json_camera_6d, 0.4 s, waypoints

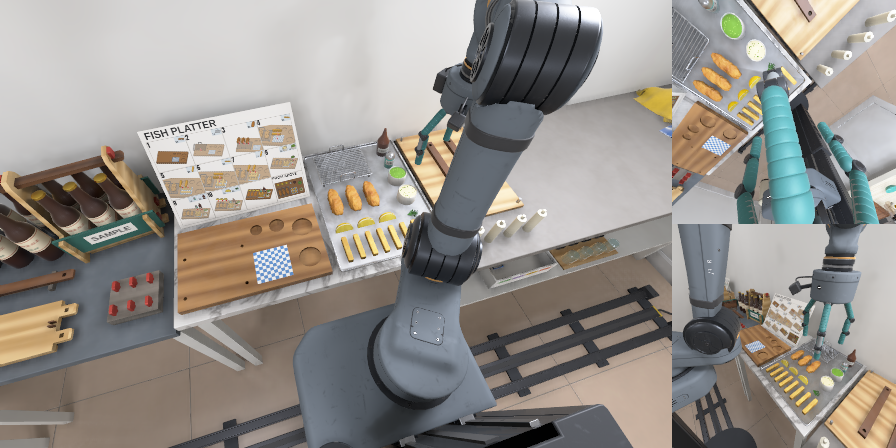R 254 -158 705, 0 55 84, 97 -21 14, 115. Base. Camera 803, 0 -55 -84
{"arm": {"position": [0.254, -0.158, 0.705], "rotation": [-0.246, -0.810, 0.532, 0.969, -0.205, 0.135], "gripper": 0.115}, "base": [0.000, 0.000, 0.000]}

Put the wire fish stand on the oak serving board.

{"arm": {"position": [0.198, -0.176, 0.752], "rotation": [0.095, -0.835, 0.542, 0.995, 0.076, -0.057], "gripper": 0.058}, "base": [0.000, 0.000, 0.000]}
